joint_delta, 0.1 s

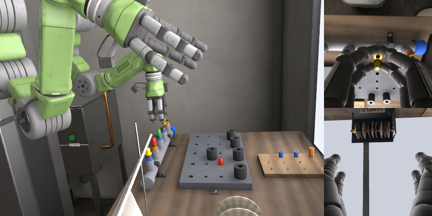R joints 30 -1 51 102 68 -124 -61, 567 -362 368, 82 0 -57, 0 100 0, 126, tips 18 -74 147, 18 74 147, -18 74 147, -18 -74 147. L joints -11 -38 67 88 111 158 32, 376 141 107, 1 0 -100, -1 100 0, 0, tips 18 7 146, 18 -6 146, -18 -13 147, -18 12 147. Torso joints 728. Base. Camera 613 -794 409, -22 94 -26, 97 20 -10

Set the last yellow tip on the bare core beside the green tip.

Ri500500500m500500500 L500494499503500501500500t500498499i500503499m500506498r500493497
